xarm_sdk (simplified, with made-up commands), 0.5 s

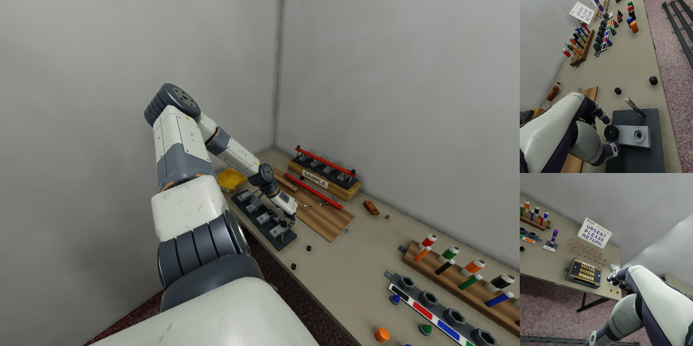R 339 -498 433, 0 0 -100, 100 0 0, 96, tips 15 -12 123, 21 106 124, 4 106 125, -13 107 122, -28 104 102. L 344 441 53, 0 0 -100, -73 69 0, 21, tips 16 -22 125, 16 -70 126, 6 -45 67, -10 -41 58, -21 -40 54. Base. Head 67 36. Camera 85 80 609, 32 74 -59, 92 -40 0
right.set_servo_cartesian([338.9, -497.7, 433.5, 180.0, 0.0, 90.0])
right.set_gripper_position(850)
right.move_thumb(14.9, -12.0, 123.1)
right.move_index(21.1, 105.6, 124.2)
right.move_middle(3.9, 106.3, 125.3)
right.move_ring(-12.6, 106.7, 121.6)
right.move_little(-28.1, 104.4, 102.2)
left.set_servo_cartesian([344.2, 441.0, 53.0, 180.0, 0.1, -133.5])
left.set_gripper_position(182)
left.move_thumb(15.8, -22.3, 124.5)
left.move_index(16.0, -70.5, 125.9)
left.move_middle(6.1, -45.2, 66.6)
left.move_ring(-9.7, -41.4, 58.4)
left.move_little(-21.3, -39.7, 53.6)
base.move(0.0, 0.0, 0.0)
head.move(66.7, 36.1)

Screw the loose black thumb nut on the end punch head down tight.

right.set_servo_cartesian([338.8, -497.8, 433.5, 180.0, 0.0, 90.0])
left.set_servo_cartesian([333.3, 448.8, 53.2, 180.0, 0.1, -133.5])
left.set_gripper_position(162)
left.move_thumb(15.0, -23.4, 124.5)
left.move_index(15.0, -69.5, 125.9)
left.move_middle(6.1, -44.1, 73.0)
left.move_ring(-9.7, -39.9, 65.5)
left.move_little(-21.7, -39.5, 57.2)
base.move(0.1, 0.0, 0.0)
head.move(66.6, 36.1)
